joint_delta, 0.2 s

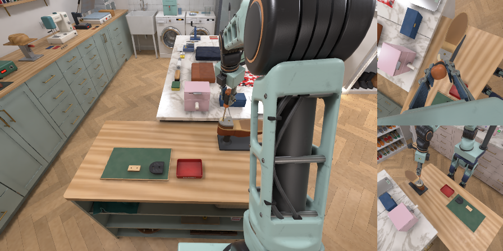R joints -11 24 -12 91 -6 49 55, 618 -28 340, 29 -16 -94, -76 -63 -13, 31. Torso joints 445. Base. Camera 0 136 765, 72 1 -69, 2 -100 0

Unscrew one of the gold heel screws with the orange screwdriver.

R549490548523506469315469 B500500500
